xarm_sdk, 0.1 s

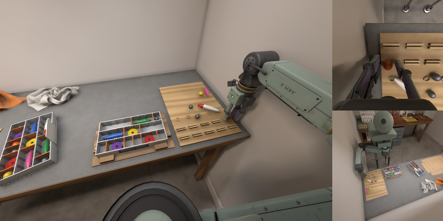R 528 -393 838, 0 0 -100, 0 100 0, 39. Base. Head -14 46. Camera 234 -20 1261, 67 -17 -72, -24 -97 0
arm.set_servo_cartesian([528.1, -392.8, 837.9, 179.8, -0.2, -179.9])
arm.set_gripper_position(278)
base.move(0.0, 0.0, 0.0)
head.move(-14.1, 46.0)

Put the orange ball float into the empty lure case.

arm.set_servo_cartesian([528.0, -392.8, 838.1, 179.8, -0.2, -179.9])
arm.set_gripper_position(136)
base.move(-0.1, 0.1, 0.0)
head.move(-14.0, 46.0)
